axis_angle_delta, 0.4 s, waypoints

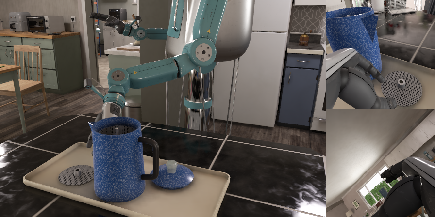R 421 -305 368, 77 62 14, 54 -76 35, 96, tips 15 -12 123, 21 106 124, 4 106 125. L 466 476 65, 56 18 -81, 30 -96 0, 21, tips 15 -21 125, 16 -72 126, 7 -43 74. Base. Camera 427 1252 448, -19 -92 -34, -98 20 0

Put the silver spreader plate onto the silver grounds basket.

right position: 0.0 0.0 -1.0
left position: 0.0 0.0 0.1; rotation: -0.78 -0.03 0.63 0.3; thumb: 0.0 0.0 0.0; index: 0.0 0.0 0.0; middle: 0.0 0.0 0.0
